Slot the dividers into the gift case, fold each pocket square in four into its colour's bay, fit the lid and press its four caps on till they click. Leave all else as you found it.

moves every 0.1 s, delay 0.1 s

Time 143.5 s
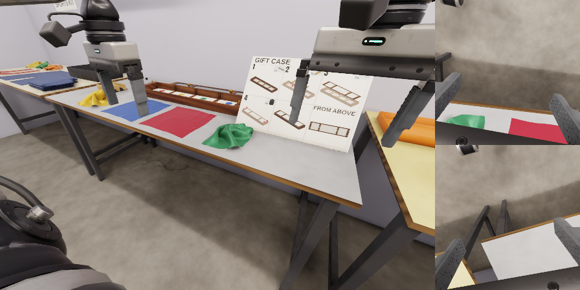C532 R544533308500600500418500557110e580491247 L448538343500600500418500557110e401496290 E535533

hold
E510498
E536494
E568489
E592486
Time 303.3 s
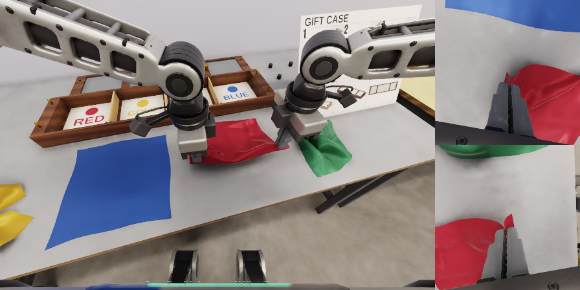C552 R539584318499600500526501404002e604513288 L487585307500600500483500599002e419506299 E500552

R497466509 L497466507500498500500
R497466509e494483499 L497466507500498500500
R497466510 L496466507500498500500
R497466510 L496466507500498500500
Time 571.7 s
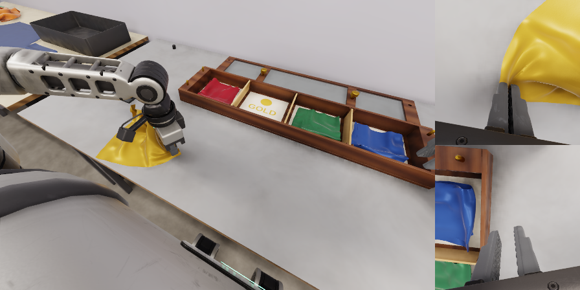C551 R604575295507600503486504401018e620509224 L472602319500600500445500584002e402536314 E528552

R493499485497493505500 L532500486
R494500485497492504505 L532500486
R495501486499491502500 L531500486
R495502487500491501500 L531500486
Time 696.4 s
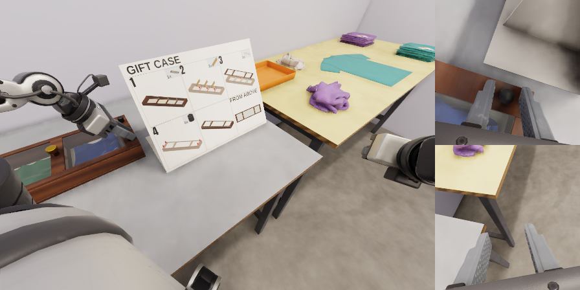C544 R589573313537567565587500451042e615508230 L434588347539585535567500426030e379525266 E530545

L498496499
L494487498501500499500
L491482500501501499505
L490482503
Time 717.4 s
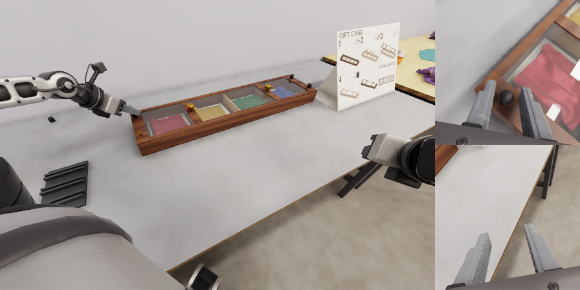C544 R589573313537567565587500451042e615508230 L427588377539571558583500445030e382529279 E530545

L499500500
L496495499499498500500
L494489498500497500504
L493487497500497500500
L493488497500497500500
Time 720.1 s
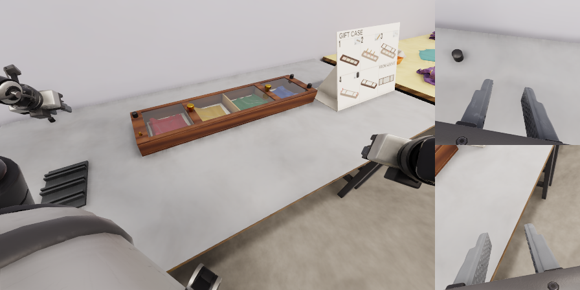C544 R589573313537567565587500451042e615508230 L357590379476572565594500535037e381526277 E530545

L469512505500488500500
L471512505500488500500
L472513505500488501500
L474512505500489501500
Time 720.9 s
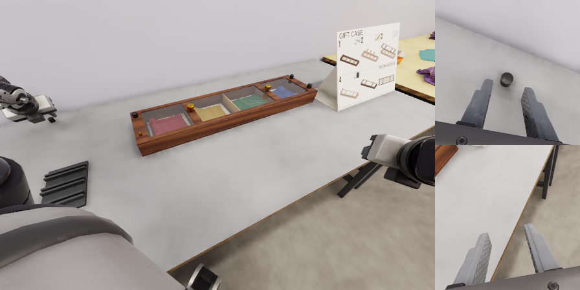C544 R589574313537567565587500451042e615508230 L338598382459572556580500559037e385531289 E530545

hold
hold
L497504503500500500497
L494508507500500500495
L494509508
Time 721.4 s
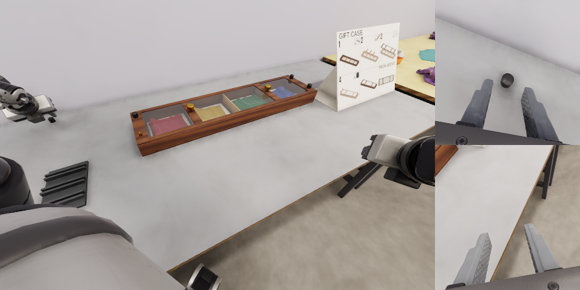C544 R589574313537567565587500451042e615508230 L337599383459572556580500559031e386532292 E530545

L494508508
L494507507
L495507506
L496506505
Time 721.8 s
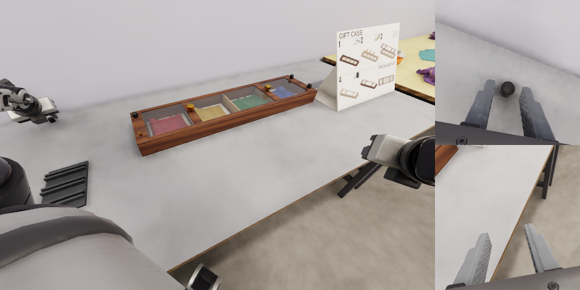C544 R589574313537567565587500451042e615508230 L334602386459572556580500559032e390535298 E530545

L497505505
L498503503
hold
hold
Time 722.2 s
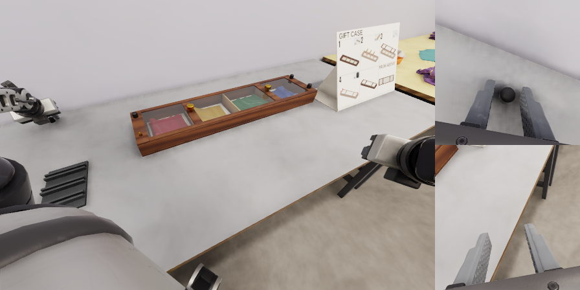C544 R589574313537567565587500451042e615508230 L333604388459572556580500559032e391537301 E530545

L500500500500500500490
hold
hold
hold
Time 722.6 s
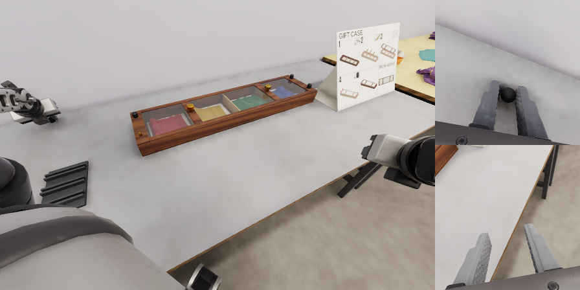C544 R589574313537567565587500451042e615508230 L333604388459572556580500559022e391537301 E530545

L500500500500500500489
hold
L500500500500500500491
L500500500500500500491
L500500500500500500492
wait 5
L502494499
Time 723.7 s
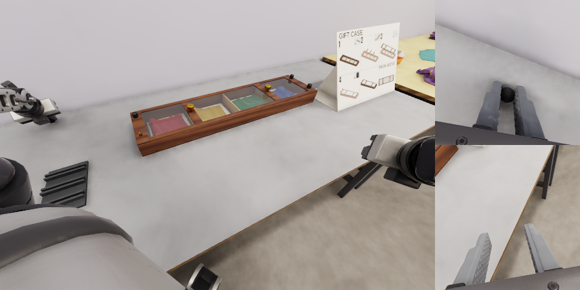C544 R589574313537567565587500451042e615508230 L333604388459572556580500559017e391537301 E530545

L505489497
L508486495
L512487494500501500500
L518486493500507500500
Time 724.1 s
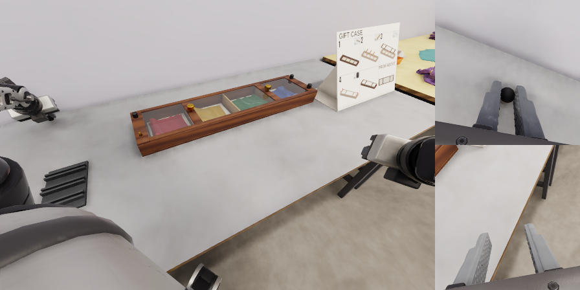C544 R589574313537567565587500451042e615508230 L336600386459572556581500559017e387533294 E530545

L524486491500513500500
L530487489500515500500e487491468
L533487488500516499500
L535487487500516499500
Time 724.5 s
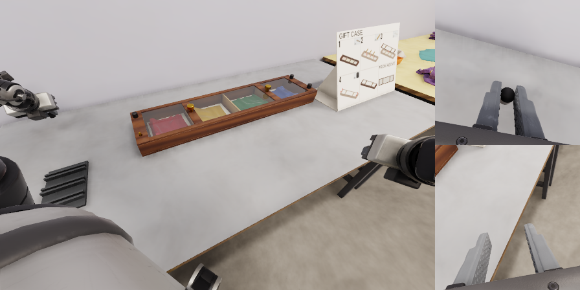C544 R589573313537567565587500451042e615508230 L347593382469572563590500544017e382529281 E530545

L536488486500516500500
L537488486499516500500
L537489485499516499500
L537490485500516499500e497498477
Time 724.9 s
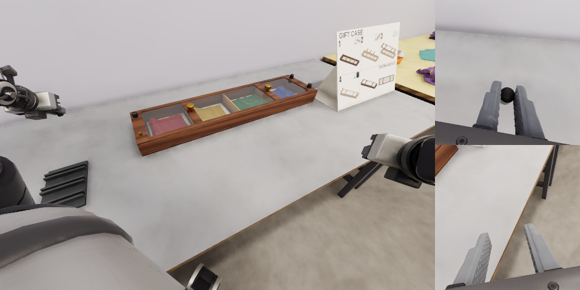C544 R589573313537567565587500451042e615508230 L363587376485572568598500521017e380525270 E530545

L538492486500516500500e497502479
L539494486500515500500
L539496485500513499500
L539499484499512499500
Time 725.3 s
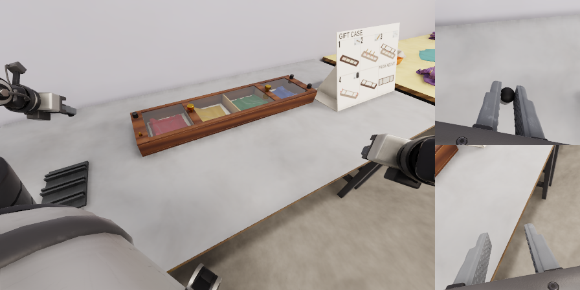C544 R589574313537567565587500451042e615509230 L379584370500572570600500499017e379525261 E530545

L540499485499513500500
L541500485500513500500e500500489
L540500485500512499500e500502491
L540501484500512499500e500502492
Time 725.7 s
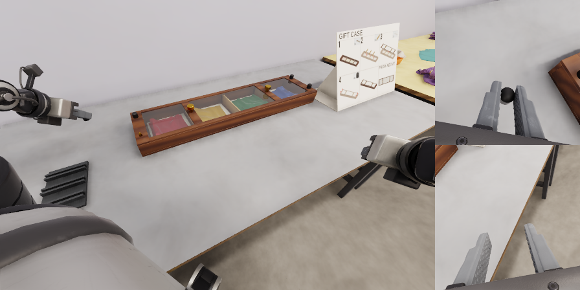C544 R589574313537567565587500451042e615508230 L397584363514572568598500480017e379524257 E530545

L540501484500513500500
L541500485500513500500
L541500484499512500500
L540501484499512500500
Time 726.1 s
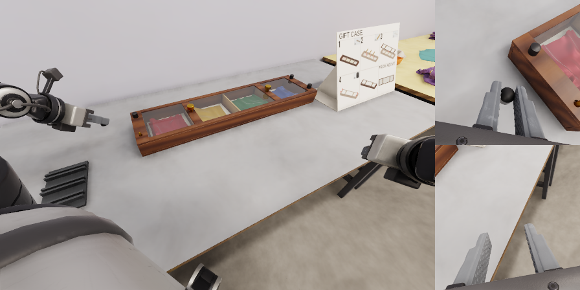C544 R589574313537567565587500451042e615508230 L415584356526572564592500462017e379523255 E530545

L540500484500513500500e500502502
L540500484500513499500e500504504
L537500485500512499500e500502506
L523500491500507500500e500501505
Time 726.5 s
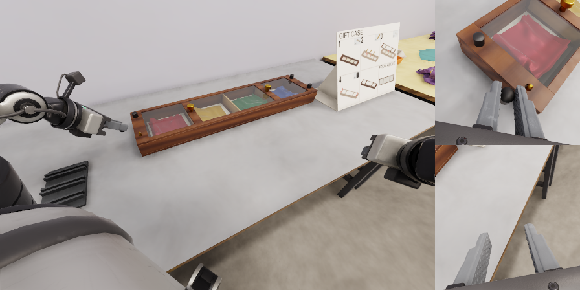C544 R589574313537567565587500451042e615508230 L432584349538572558584500445017e379523256 E530545

L508500497
hold
hold
L503502505
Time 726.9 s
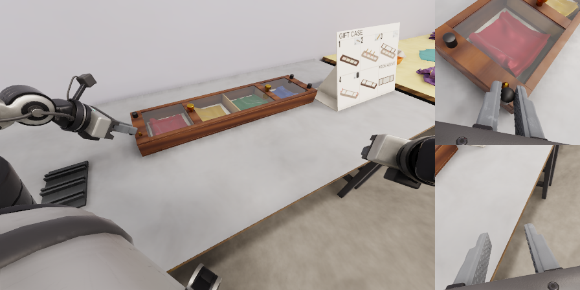C544 R589574313537567565587500451042e615508230 L436584347540572556581500442017e379523257 E530545

L506504509
L507504510
L507503510
L504502506
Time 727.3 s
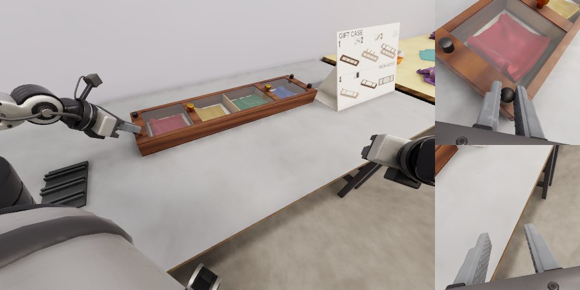C544 R589574313537567565587500451042e615508230 L439585351540572556581500442017e379524263 E530545

L501501502
L500502500
L500503500
L500504500
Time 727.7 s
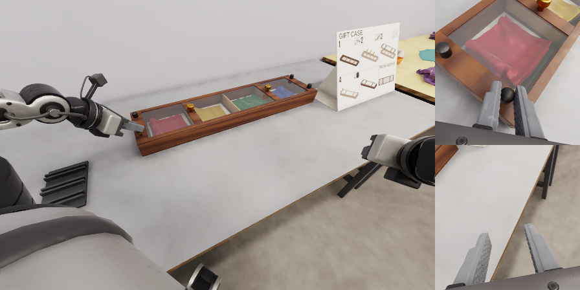C544 R589574313537567565587500451042e615508230 L440586352540572557581500442017e379525264 E530545

L500504499
L500504500
L500504500
hold
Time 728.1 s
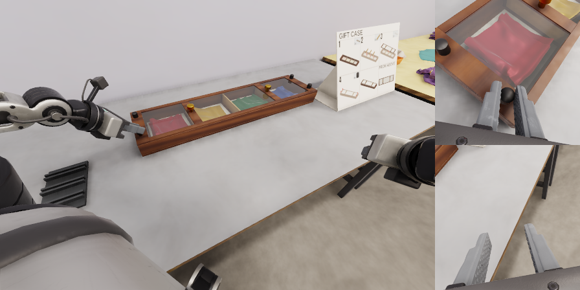C544 R589574313537567565587500451042e615508230 L440588352540572556581500442017e379525265 E530545

hold
hold
L500502500
L500503500
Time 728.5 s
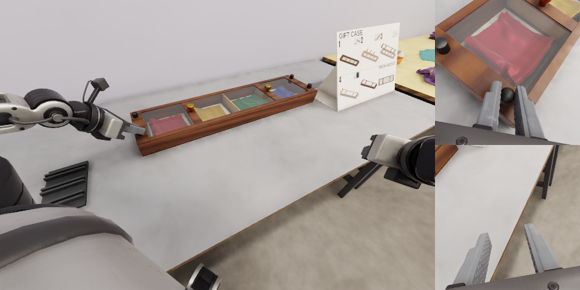C544 R589574313537567565587500451042e615508230 L440588352540572557581500442017e379525265 E530545

L500504500
L500504500
L500504501
L500504501
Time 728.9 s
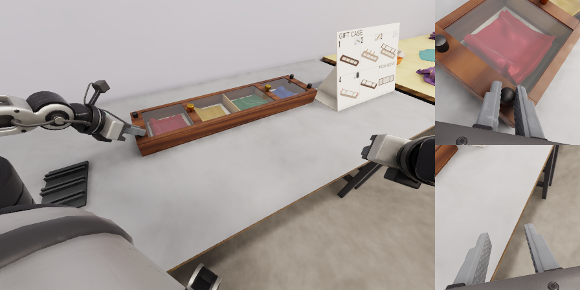C544 R589574313537567565587500451042e615508230 L440590352540572557581500442017e379525265 E530545

L500505501
L501506501
L501508501
L501508502
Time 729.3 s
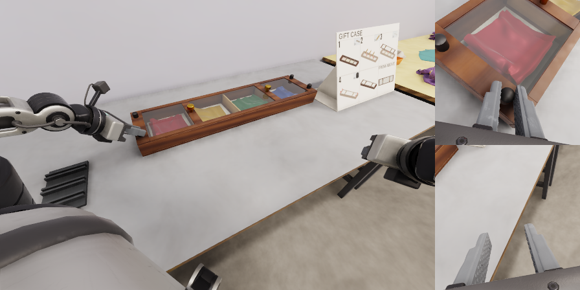C544 R589574313537566565587500451042e615508230 L440590352540571557582500442017e379525266 E530545

hold
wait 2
L501506502499501500509
L501505501
L501502501
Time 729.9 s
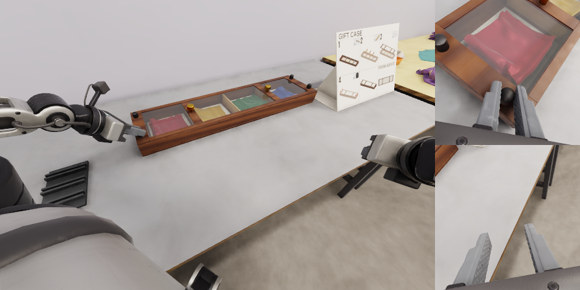C544 R589574313537567565587500451042e615508230 L440590352541571557581500442018e379525266 E530545

L500499500
hold
hold
L500498500
L500497500
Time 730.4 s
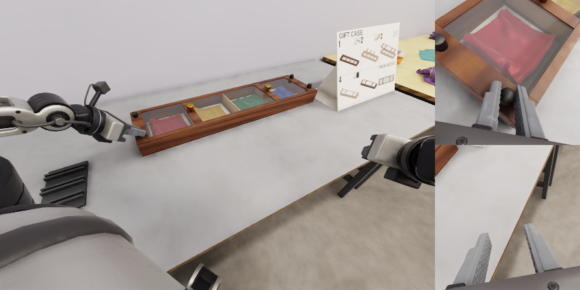C544 R589574313537567565587500451042e615508230 L440590352541572556581500441017e379525265 E530545

L500496500
L500495500
L500495500
L500495500
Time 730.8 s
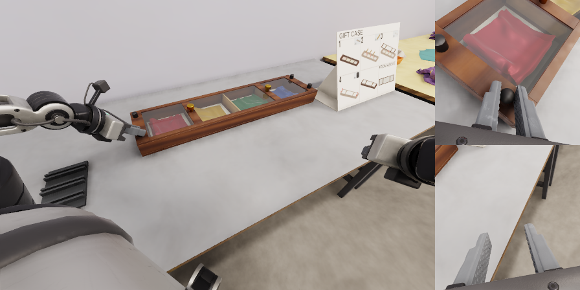C544 R589574313537567565587500451042e615508230 L440589352541572556581500442018e379524265 E530545

hold
hold
hold
L500498500500500500507
hold
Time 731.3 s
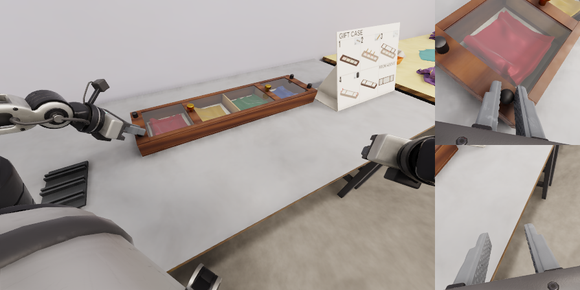C544 R589574313537567565587500451042e615508230 L440589352541572556581500441018e379524265 E530545

L500498500500500500512
hold
hold
hold
hold
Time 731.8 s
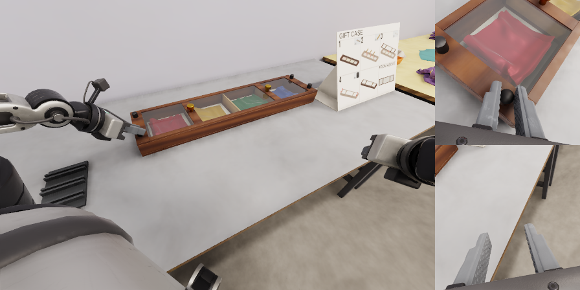C544 R589574313537567565587500451042e615508230 L440589352541572556581500441021e379524265 E530545

hold
L499500498500500500503
L496495497
L493487496500500500503
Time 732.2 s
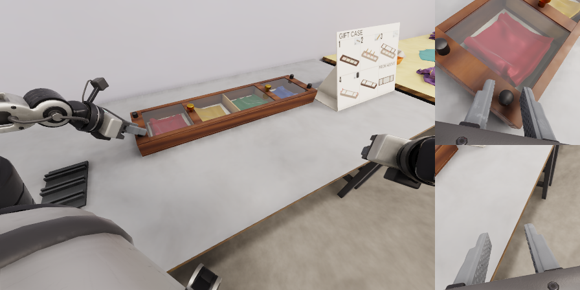C544 R589574313537567565587500451042e615508230 L439587352541572556581500441032e379524264 E530545

L489483495
L487481495500500500508e500501482
L484479496e500503481
L481476496500500500508e500504479
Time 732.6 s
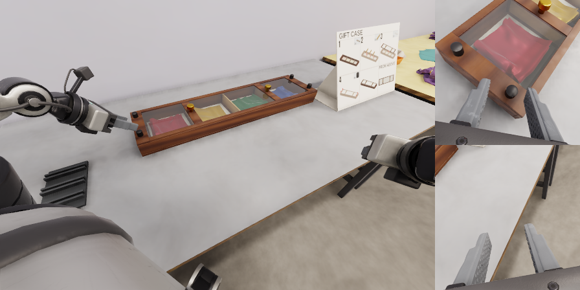C544 R589574313537567565587500451042e615508230 L433579350541572556581500442043e379523256 E530545

L478474496
L476473496500500500508
L475472496
L476473497
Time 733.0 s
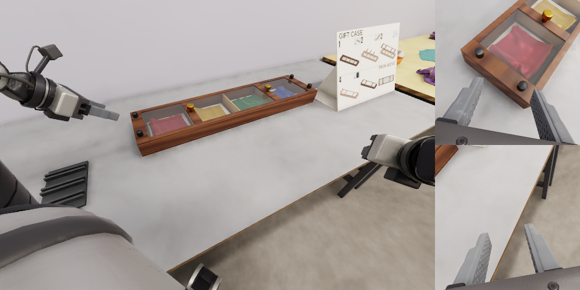C544 R589574313537567565587500451042e615508230 L423566348541572557581500442059e380525248 E530545

L485484498
hold
L500500500
hold
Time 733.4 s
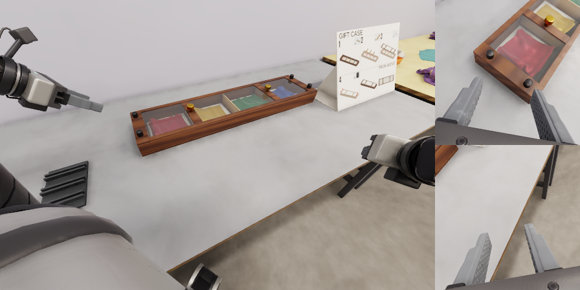C544 R589574313537567565587500451042e615508230 L419562347541572557581500442059e380525246 E530545

hold
hold
hold
hold
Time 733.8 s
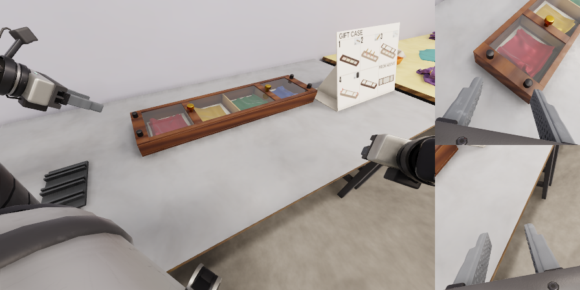C544 R589574313537567565587500451042e615508230 L419562347541572557581500442059e380525246 E530545

hold
hold
hold
hold
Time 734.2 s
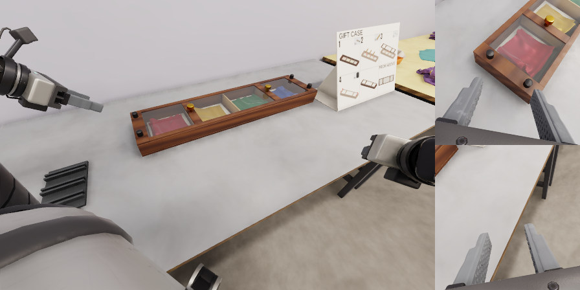C544 R589574313537567565587500451042e615508230 L419562347540572557581500442059e380525246 E530545

done
